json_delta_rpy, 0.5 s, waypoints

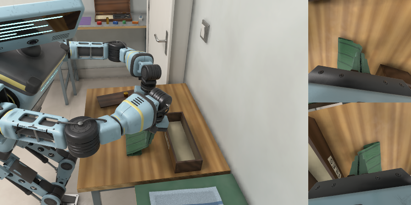R 590 -113 65, -18 -4 -98, -96 -20 18, 2. L 547 97 62, -18 -4 -98, 96 20 -18, 2. Base. Camera 621 -840 787, -2 81 -59, 100 4 3

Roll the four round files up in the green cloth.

{"right": {"position": {"x": 14.1, "y": 2.7, "z": -40.3}, "rotation": {"roll": -0.2, "pitch": -0.9, "yaw": -0.1}, "grip": 0.13}, "left": {"position": {"x": 12.7, "y": 2.8, "z": -41.1}, "rotation": {"roll": 0.2, "pitch": -0.4, "yaw": 0.0}, "grip": 0.15}, "base": {"forward": 0.4, "left": 0.1, "turn_left": 0.0}}
